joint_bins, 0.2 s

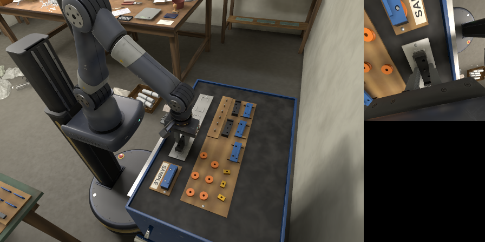R joints 6 29 96 2 59 -97, 454 -34 27, -6 3 -100, -100 0 6, 25. Torso joints 541. Base. Camera 679 -470 678, -30 60 -74, 92 38 -7

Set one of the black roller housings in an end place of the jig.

129 131 128 129 128 126 33 128 128 128 128
